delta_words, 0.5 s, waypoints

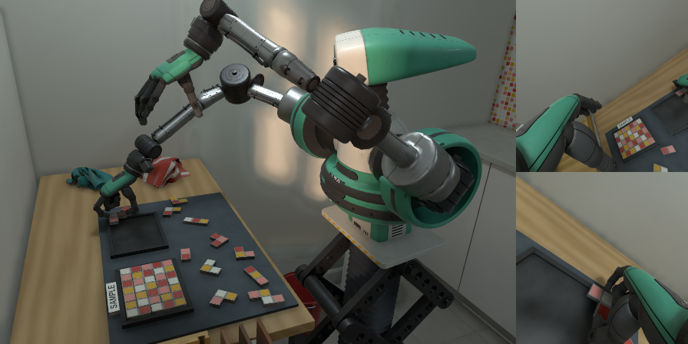R -389 609 1066, 2 100 -6, -93 0 -37, 27, tips 17 18 107, 16 76 108, 6 45 63, -11 43 57, -22 41 52. L -176 241 854, 0 100 0, 92 0 38, 96, tips 15 12 123, 21 -106 124, 4 -106 125, -13 -107 122, -28 -104 102. Base. Camera 648, 1 39 92, 100 -2 0

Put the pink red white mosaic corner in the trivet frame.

R right 3 down 8 tipnear 2 tipright 1 close 15t500510497i501489496m500500500r500500500l500500500 L right 0 B500500500
